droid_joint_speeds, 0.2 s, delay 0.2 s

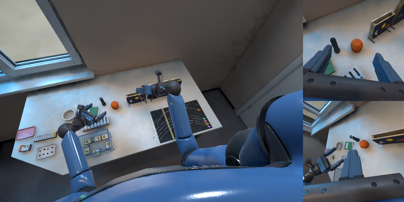R joints -1 3 119 -142 78 6, 554 -75 301, 58 61 -54, 26 -76 -59, 0. L joints 15 0 97 50 -62 107, 579 194 168, 69 -51 -51, -67 -72 -17, 94. Torso joints 742. Base. Head -16 57. Camera 98 -19 893, 52 -15 -84, -28 -96 0

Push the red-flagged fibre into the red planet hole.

[-0.35, 0.01, -0.10, -0.25, -0.41, 0.87, 1.00, 0.00, 0.00, 0.00, 0.00, 0.00, 0.00, 0.00, 0.000, 0.000, 0.000, 0.00, 0.00, 0.00]
